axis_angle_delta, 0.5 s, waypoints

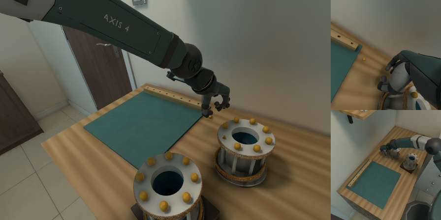R 762 -90 90, -1 -1 -100, 99 -13 0, 10, tips 17 29 106, 18 64 108, 6 43 73. Base. Camera 403 -362 425, 44 70 -57, 79 -61 -13

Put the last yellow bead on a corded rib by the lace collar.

position: 4.4 5.4 -6.7; rotation: 0.10 -0.08 0.99 3.8; gripper: 1.0; thumb: 0.0 0.0 0.0; index: 0.0 0.0 0.0; middle: 0.0 0.0 0.1
base: 0.0 0.0 0.0
